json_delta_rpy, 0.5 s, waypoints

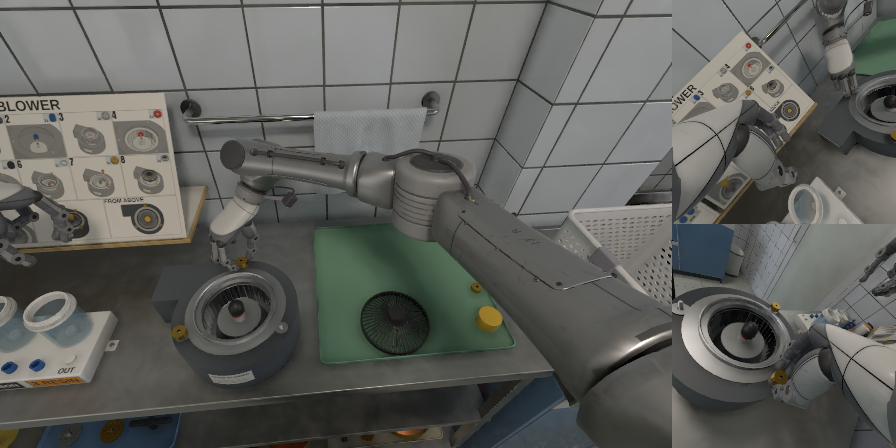R 615 165 116, -1 1 -100, -57 82 1, 20, tips 15 31 134, 25 68 135, 7 66 136, -11 44 71. L 530 437 278, 0 0 -100, -94 34 0, 40, tips 14 -22 134, 25 -79 135, 7 -79 135, -11 -43 71. Base. Camera 138 -4 662, 72 -7 -69, -9 -100 0

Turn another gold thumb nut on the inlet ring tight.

{"right": {"position": {"x": 0.7, "y": -1.5, "z": -0.6}, "rotation": {"roll": -0.9, "pitch": -0.3, "yaw": -27.1}, "grip": 0.02, "thumb": {"thumb_x": 1.0, "thumb_y": 17.0, "thumb_z": -5.0}, "index": {"index_x": -1.0, "index_y": -9.0, "index_z": -2.0}, "middle": {"middle_x": 0.0, "middle_y": -9.0, "middle_z": -4.0}, "ring": {"ring_x": 0.0, "ring_y": 0.0, "ring_z": -5.3}}, "left": {"position": {"x": 0.0, "y": 0.0, "z": -0.2}, "thumb": {"thumb_x": 0.4, "thumb_y": 0.0, "thumb_z": -0.2}, "middle": {"middle_x": 0.0, "middle_y": 0.1, "middle_z": 0.0}, "ring": {"ring_x": 0.0, "ring_y": -0.8, "ring_z": -0.8}}}
